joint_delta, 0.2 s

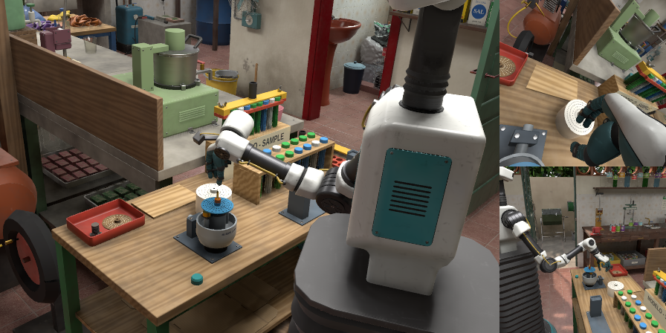R joints 16 29 93 1 -85 48, 486 -476 173, 0 0 -100, 65 -76 0, 31, tips 15 24 124, 24 70 126, 6 70 125, -10 41 67, -21 39 60. Torso joints 447. Base. Camera 42 842 881, 23 -87 -43, -96 -28 6

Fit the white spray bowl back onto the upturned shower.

R553505329483610514499t500500500i500499499m500500500r500500500l500500500 B500500500
